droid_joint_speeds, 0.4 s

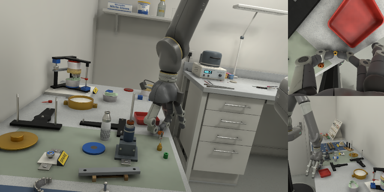R joints 35 42 3 120 -13 22 80, 444 -235 865, 0 0 -100, -34 -94 0, 7, tips 0 -18 158, 30 112 167, 0 13 160, -30 111 167. Torso joints 852. Camera 293 502 1181, 28 -92 -26, -94 -32 13

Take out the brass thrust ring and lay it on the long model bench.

[0.00, 0.00, 0.00, 0.00, 0.00, 0.00, 0.00, 0.92, 0.000, -0.014, 0.002, 0.000, 0.001, -0.002, 0.000, 0.016, 0.004, 0.000, 0.000, 0.000, 0.000]
